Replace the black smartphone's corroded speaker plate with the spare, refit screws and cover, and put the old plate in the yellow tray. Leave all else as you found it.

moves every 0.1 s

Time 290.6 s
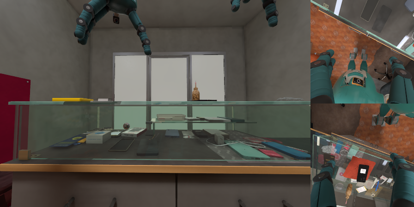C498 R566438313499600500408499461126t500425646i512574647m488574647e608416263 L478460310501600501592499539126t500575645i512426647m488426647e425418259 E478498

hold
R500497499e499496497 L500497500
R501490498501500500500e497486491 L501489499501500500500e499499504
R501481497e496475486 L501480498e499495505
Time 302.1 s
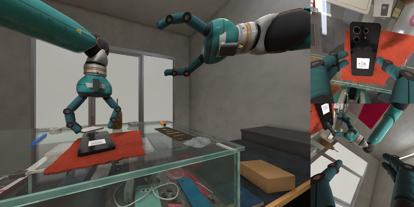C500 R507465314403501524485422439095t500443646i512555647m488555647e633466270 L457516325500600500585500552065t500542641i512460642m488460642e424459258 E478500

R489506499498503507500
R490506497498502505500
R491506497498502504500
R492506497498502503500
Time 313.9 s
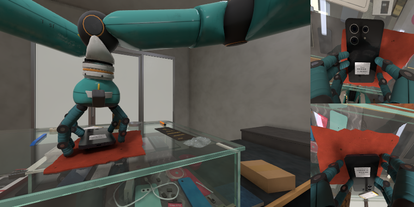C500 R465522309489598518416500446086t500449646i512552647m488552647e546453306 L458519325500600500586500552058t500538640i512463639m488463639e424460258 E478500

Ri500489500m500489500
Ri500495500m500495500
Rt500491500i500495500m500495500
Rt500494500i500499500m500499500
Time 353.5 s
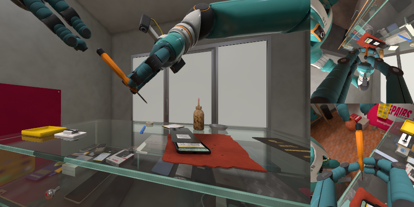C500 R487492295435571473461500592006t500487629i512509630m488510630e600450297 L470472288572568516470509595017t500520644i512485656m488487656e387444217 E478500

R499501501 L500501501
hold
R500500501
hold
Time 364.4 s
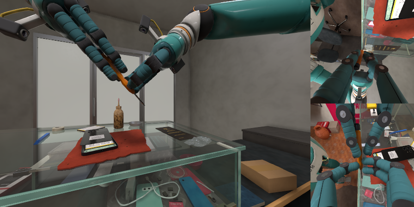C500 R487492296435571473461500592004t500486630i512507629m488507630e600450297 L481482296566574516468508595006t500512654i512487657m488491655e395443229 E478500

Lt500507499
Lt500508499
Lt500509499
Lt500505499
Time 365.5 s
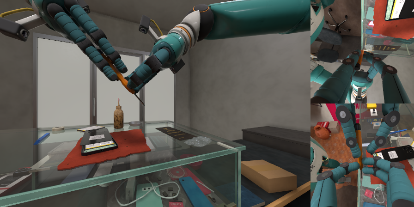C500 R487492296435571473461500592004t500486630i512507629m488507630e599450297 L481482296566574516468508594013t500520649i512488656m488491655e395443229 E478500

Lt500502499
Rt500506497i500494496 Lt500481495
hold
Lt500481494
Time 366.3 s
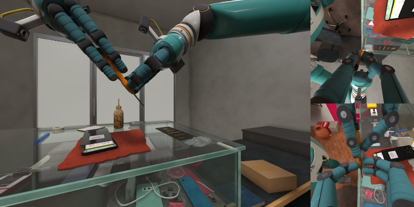C500 R487492296435571472461500592004t500485631i512507628m488507630e599450297 L481482296566574516468508594000t500504643i512487657m488490655e395443229 E478500

Lt500485491
Lt500483489i501504499m499503499
Lt500481486i501504499m499504499
Rt500505497i500496498m500498499
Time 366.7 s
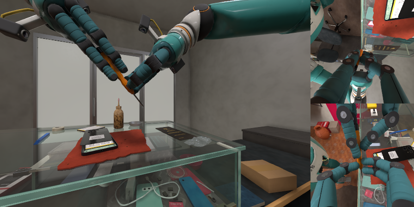C500 R487492295435571472461500592004t500485631i512506628m488507629e599450297 L481482296566574516468508594000t500501642i512486657m488489656e395443229 E478500

Rt500502499i500499499m500499500
Rt500499500i500501500m500501500
Rt500498500i500503500m500503500 Lt500497498i500510498
Rt500496500i500504501m500504500 Lt500497499
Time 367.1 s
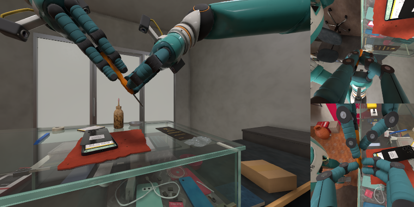C500 R487492296435571473461500592006t500483631i512507628m488508629e600450297 L481482296566574516468508594000t500502641i512486657m488489656e395443229 E478500

Rt500496499i500505500m500505500 Lt500496499i500509498
Rt500490500i500513501m500514501 Lt500492497i499505499
Rt500488500i500517502m500517501 Lt500489495i499504499m501502499
Rt500491500i500515502m500514501 Lt500486493i499504499
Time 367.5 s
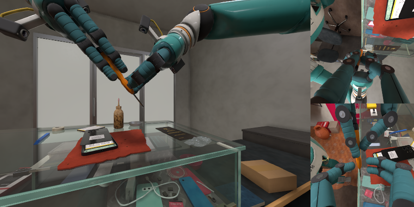C500 R487492296435571473461500592028t500474631i512519629m488520630e599450297 L481482296566574516468508595000t500503643i512488656m488490655e395443229 E478500

Rt500496499
hold
Rt500500499
R501499500t500501499m500501500
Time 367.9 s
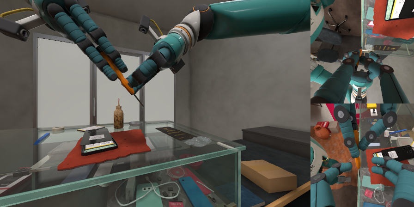C500 R487492296435571473461500592040t500470630i512527630m488527631e599450297 L481482296566574516468508594000t500501642i512487657m488489655e395443229 E478500

R506493502
R512488504501499500500
R515488505504496498500
R515491506507492495500
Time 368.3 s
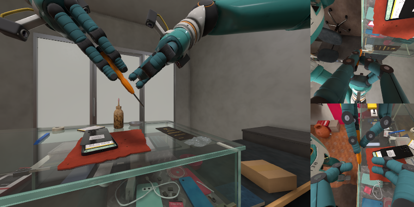C500 R491488297436572473459498591039t500471629i512528630m488528631e602449296 L481482296566574516468508595000t500501642i512487657m488489655e395443229 E478500

R514495506513485491500
R513498505519480487500
R513500503521478486500
R514501503521478486500e483486502
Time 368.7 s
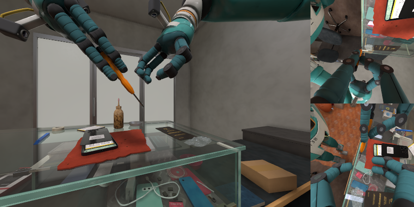C500 R498487300456587479435485575039t500471629i512528630m488528631e597445297 L481482296566574516468508594000t500501642i512487657m488489655e395443229 E478500

R514502504520478486500e486485500
R514501504520478486500
R514502503521478486500
R515502503521479486500
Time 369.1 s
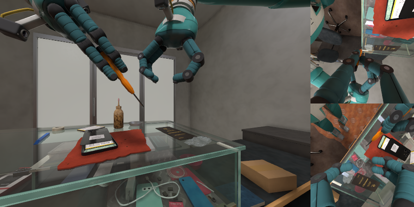C500 R505488302479598497411482543039t500471629i512528630m488528631e592440296 L481482296566574516468508594000t500501642i512487657m488489655e395443229 E478500

R515502503520479486500
R515502503520478486500
R515503503520478487500
R514503503519480488500
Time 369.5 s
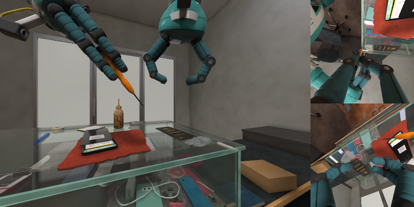C500 R512489305495597524400493507039t500471629i512528630m488528631e590437296 L481482296566574516468508595000t500501642i512487657m488489655e395443229 E478500

R509502502512488492500
R503500501504496497500
hold
hold
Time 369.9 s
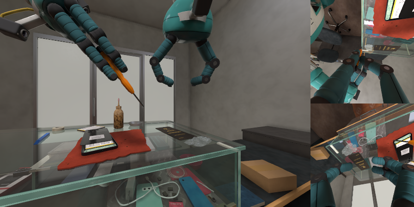C500 R514489306498594534400500495039t500471629i512528630m488528631e590436295 L481482296566574516468508594000t500501642i512487657m488489655e395443229 E478500

hold
hold
hold
R500500499
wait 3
R482510494509491502500t500494503i500509505m500508505e488496502 L499503508501509509500
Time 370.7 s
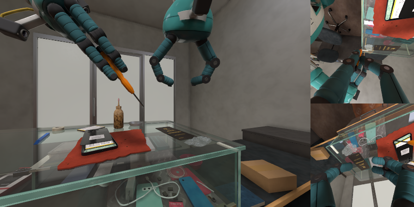C500 R514489305498594534400500496039t500471629i512528630m488528631e590436295 L481482296566574516468508594000t500501642i512487657m488489655e395443229 E478500

R464519489517483504500t500490510i500513514m500513514 L497506515503519518500
R456522487519480505500t500485515i500511513 L498507518503523521500
R457523488519479505500 L497508518503523521500
R459522489519479505500i500505504m500505504 L498507517503523520500
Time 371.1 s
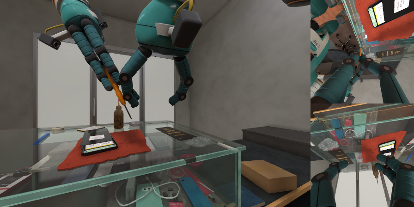C500 R497498301480581555405498469064t500456643i512541644m488534644e577436299 L478486303544590501498500600000t500498641i512489656m488483656e409441241 E478500

R458524488518479505500t500498502m500513503 L502504518504523519500t500501498i500504499m500515496
R470526496512487503500m500514502 L502507516504522520500i500503499m500508498
R483528504505495501500t500499500m500508501e479516509 L499508516504521520500i499502499m501502500
R491528509m500502500 L499509514503519518500i499499500m501497501
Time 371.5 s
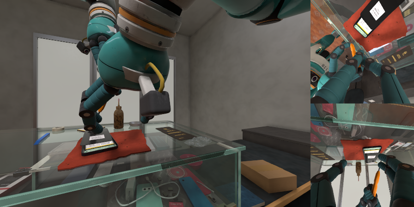C500 R484508299464570562414500450075t500454646i512545646m488547647e563443304 L478489310515599496532499595000t500501640i512497654m488489655e426439251 E478500

R494527509m500499500 L499511510502516515500i498498501m503498501
R497517506m500498499 L499513506502509509500t500498500i498497501m503500500
L499514503501503503500
Rm500499500 L499515501
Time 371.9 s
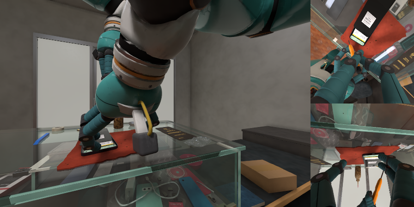C500 R482516301464570562414500449075t500454646i512545646m488546646e561448306 L477495313500600497546503589000t500500640i512495655m488485656e433440254 E478500

L500515500i500499500
L500510500e499500500
hold
hold
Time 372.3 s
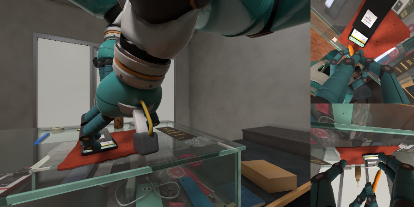C500 R482516301464570562414500449075t500454646i512545646m488546647e561448306 L477499313500600497546503589000t500499640i512496655m488484656e432441254 E478500

Lm500504499
hold
hold
Re498491497
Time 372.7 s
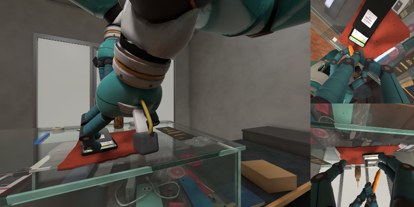C500 R482516301464570562414500449075t500454646i512545646m488546647e561448306 L477499313500600497546503589000t500499640i512496655m488485656e432441254 E478500

Re494478491
R499499499e492470486
Re490467483
R499499499500500501500e489467481
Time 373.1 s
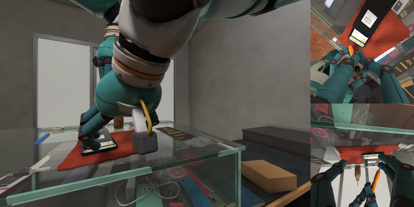C500 R482515301464569562414500449075t500454646i512545646m488546647e558436301 L477498313500600497546502589000t500499640i512496655m488485656e432441254 E478500

Re488471481
Re487470478
Re486471477
R499500500e485473476
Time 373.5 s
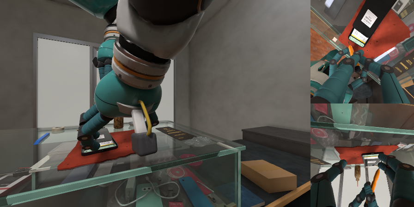C500 R482516301464569562414500449075t500454646i512545646m488546647e552424292 L477499313500600497546503589000t500499640i512496655m488485656e432441255 E478500

R499498499e484474473
Rt500501500i500497498m500498499e483476472
R510497497t500507493i500489487m500489488e498482481
R521493494t500511487i500487485m500488486e512481484
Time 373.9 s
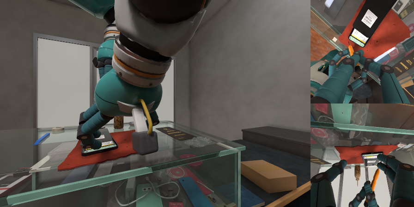C500 R484515301464570562414500449067t500456644i512540643m488541644e547414281 L477499313501600497546503589000t500499640i512496655m488485656e432441255 E478500

R520491492500499501500t500512485i500489488m500489487e500471463 L499495500e500498500
R512493492499498501500t500509490i500490495m500490493e472462430 L497491498
R509494495499500499500t500506495i500491498m500490497e451467406 L493489496
R508496499500502497500t500504498i500494499m500494499e463484433 L492490496
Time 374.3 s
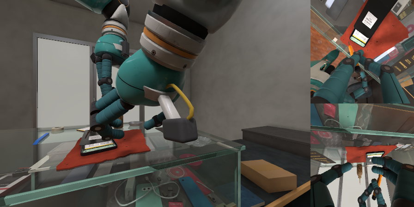C500 R490512298463570561414500448039t500470629i512526631m488526631e538401255 L475496312500600497546503589000t500499640i512496655m488485656e431440253 E478500

R505498502500502498500t500504500m500496500e485496473 L495493499
Rt500505501 L500496502
Rt500506500m500500499
Rt500506499i500498499m500499499
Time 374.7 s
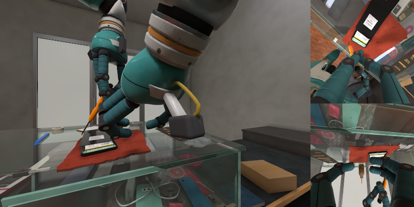C500 R492512299465571562413501450030t500475629i512523630m488523630e534400248 L474494312500600497546503589000t500499640i512496655m488485656e430439252 E478500

Rt500501500i500499500m500499500
Rt500500499i500498500m500498500
R501499501498502501500t500499500i500500501m500500501e506499503 L499499500
R506493503491508503500e529494512 L495493498
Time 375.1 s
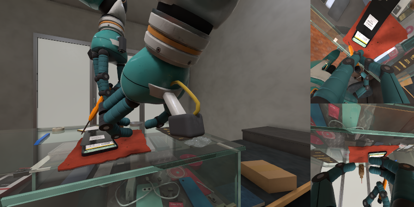C500 R492512299466571562413500451027t500477629i512521630m488522630e535400249 L474494312500600497546502589000t500499640i512496655m488485656e430439253 E478500

R510487505483513506500t500500501e551492521 L490487496
R511485505480515507500e556495522 L492485495501501498500
R510487505481514507500e549501521 L497491495502502495500
R508488505482514507500e545506521 L497494496503502493500
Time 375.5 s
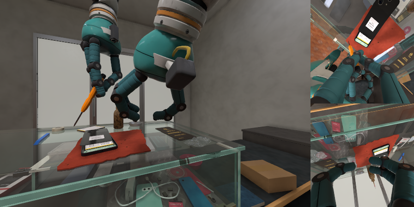C500 R496506301470583548406482473027t500477629i512522631m488522631e557398258 L471489310504600498547500588000t500499640i512496655m488485656e426437250 E478500

R509485507480516507500e556514529 L499492496506503489500
R513485507476518508500e566530542 L501495495508505484500
R514483506474519509500e565541543 L503496495509507481500
R511482506474519509500e551540533 L504496495510507480500
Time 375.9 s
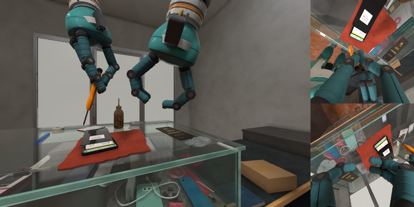C500 R501499303469591527406467507027t500477629i512522631m488522631e583409273 L472486308525596509551479583000t500499640i512496655m488485656e413439243 E478500

R506483506474520509500e538539528 L503497495510507480500
R501483505475520509500e524532521 L504495495510507480500
R498485505474520508500 L504499495509506480500
R496482505475519509500 L505496495510506479500
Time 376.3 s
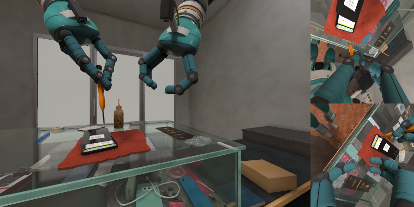C500 R501491305462592501419466548027t500477629i512522631m488522631e595423283 L474484306554582519549452573000t500499640i512496655m488485656e399448236 E478500

R495484504475520509500e509518511 L506498495510507479500
R495485504474520509500e509518511 L506498495509508480500
R495485505474520510500e511517508 L506497495509507480500
R494486504475520510500e512521509 L506497495510507480500
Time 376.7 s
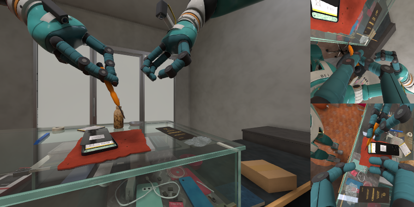C500 R499484306447582481443482580027t500477629i512522631m488522631e599430286 L477482304578559523537428559000t500499640i512496655m488485656e389461231 E478500

R494492502479517508500e510522509 L506499496510507480500e492523498
R493495501483513506500e507518508 L506498496510507480500e494542495
R490499498490508504500e502512506 L504495497508504485500e498540497
R487510496e495510509
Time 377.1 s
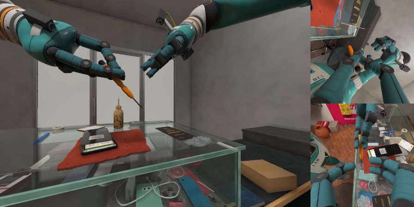C500 R495481306435571473462500592027t500477629i512522631m488522631e602438290 L480480303592533522521413545000t500499640i512496655m488485656e386477229 E478500

R486514495e494510510
R487514495e493510510 L501500500
R491512497
hold
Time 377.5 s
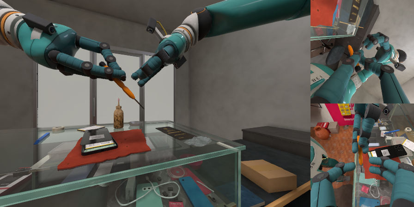C500 R489487304435571473462500592027t500477629i512522631m488522631e599441294 L480480303592532522520413545000t500499640i512496655m488485656e386478229 E478500

hold
hold
hold
R497506497498501502500
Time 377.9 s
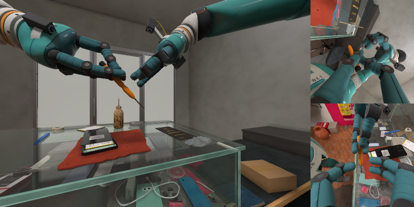C500 R489487303435571473462500592027t500477629i512522631m488522631e599441294 L480480303592532522520413545000t500499640i512496655m488485656e386478229 E478500

R494512493497501504500
R493512493498501503500
R492510495
R491510496
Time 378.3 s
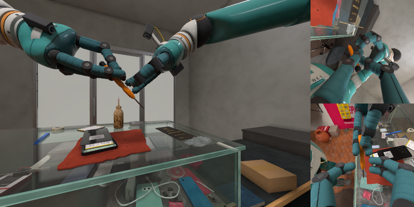C500 R486491301432567472463502593027t500477629i512522631m488522631e598444295 L480480303592532522520413545000t500499640i512496655m488485656e386478229 E478500

R491510497
R495506498
hold
hold
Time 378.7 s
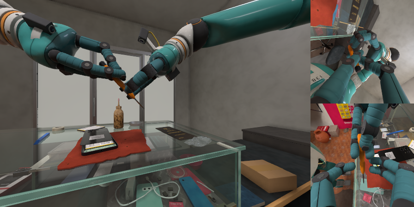C500 R484494300432567472463502593027t500477629i512522631m488522631e597444296 L480480303592532521520413545000t500499640i512496655m488485656e386478229 E478500

hold
hold
Rt500505500i500495500m500495500
hold
Ri500495500m500495500
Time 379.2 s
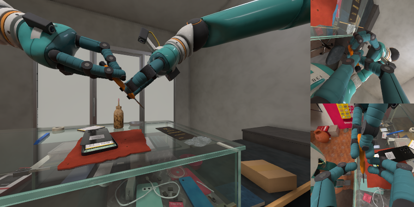C500 R484494300432567472463502593019t500481629i512518631m488518631e597444296 L480480303592532522520413545000t500499640i512496655m488485656e386478229 E478500

Rt500503500i500495500m500495500
Ri500495500m500495500
Rt500503500i500495500m500495500
Rt500503500i500495500m500495500
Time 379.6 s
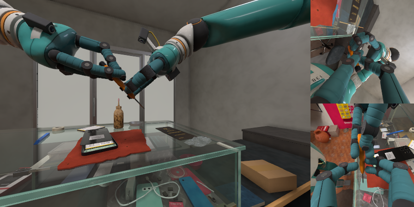C500 R484494300432567472463502593011t500484630i512513631m488513631e597444296 L480480303592532521520413545000t500499640i512495655m488485656e386478229 E478500

Rt500504500i500495500m500495500
Rt500504500i500499500m500495500
Rt500500499i500499499m500499499
Rt500504497i500495497m500496497
